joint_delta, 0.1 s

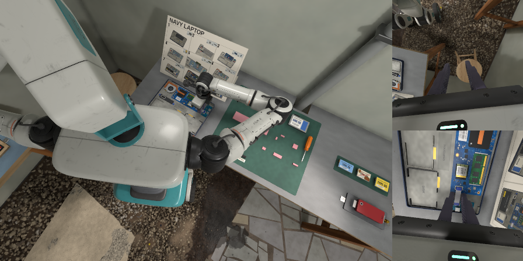R joints 73 50 -91 120 -107 83 7, 367 -191 24, 0 0 -100, 90 -43 -1, 19. L joints 83 86 -66 119 99 -105 -145, 340 401 216, 0 0 -100, -1 100 0, 42. Torso joints 385. Base. Camera -73 -191 940, 33 1 -95, 12 -99 3

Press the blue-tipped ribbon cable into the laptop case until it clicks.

R508501507503510509500509 B500500500
